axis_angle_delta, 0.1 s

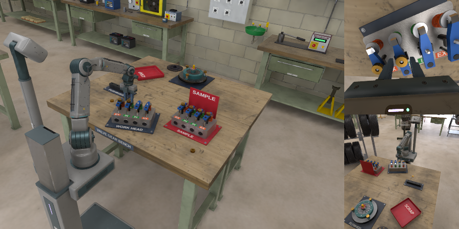R 543 72 1134, -1 0 -100, 13 -99 0, 40. Base. Camera -642 -957 2050, 73 41 -55, 53 -85 6

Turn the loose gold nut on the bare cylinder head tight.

position: 0.0 0.0 -0.1; rotation: 0.00 0.00 1.00 26.5
